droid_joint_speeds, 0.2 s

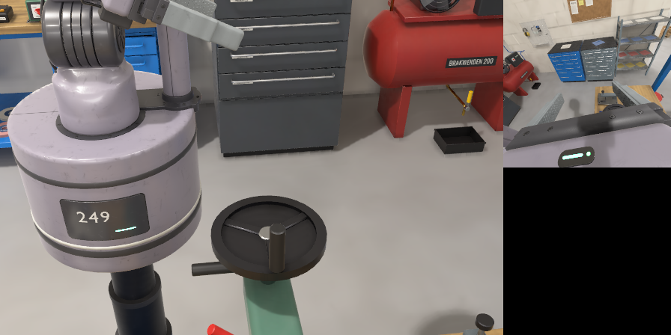R joints 4 -8 128 25 106 20, 270 206 1627, -15 87 -47, 98 20 6, 110. Torso joints 529. Camera 945 172 1883, -81 9 -58, 12 99 -1

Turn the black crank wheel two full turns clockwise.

[-0.16, 0.29, -0.24, -0.02, -0.17, -1.24, 0.00, 0.000]
